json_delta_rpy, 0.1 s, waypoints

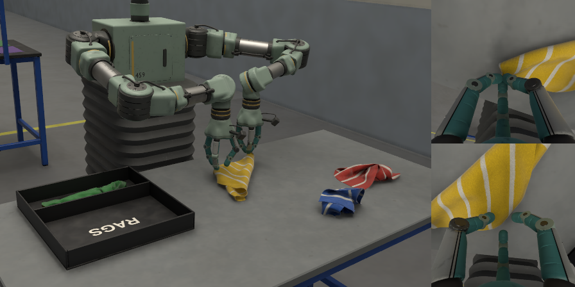R 417 69 54, 1 0 -100, -33 -94 0, 34, tips 0 -25 147, 22 13 147, -21 13 147. L 359 236 50, 0 0 -100, 85 -52 0, 0, tips 0 7 146, 6 -6 147, -6 -4 147. Base. Camera 1599 -822 655, -76 56 -34, 58 81 4

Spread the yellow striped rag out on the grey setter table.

{"right": {"position": {"x": 2.0, "y": -15.8, "z": 0.0}, "rotation": {"roll": -0.1, "pitch": 0.1, "yaw": -0.5}, "thumb": {"thumb_x": 0.0, "thumb_y": 0.4, "thumb_z": -0.7}, "index": {"index_x": 0.8, "index_y": -0.6, "index_z": 0.4}, "middle": {"middle_x": -0.6, "middle_y": -0.4, "middle_z": 0.2}}, "left": {"position": {"x": 3.8, "y": -15.7, "z": 0.6}, "rotation": {"roll": -0.1, "pitch": 0.1, "yaw": -0.5}, "grip": 0.23, "thumb": {"thumb_x": 0.0, "thumb_y": -25.4, "thumb_z": -16.7}, "index": {"index_x": -30.4, "index_y": 19.1, "index_z": -26.7}, "middle": {"middle_x": 29.7, "middle_y": 18.2, "middle_z": -27.4}}, "base": {"forward": -1.0, "left": 8.3, "turn_left": 0.5}}
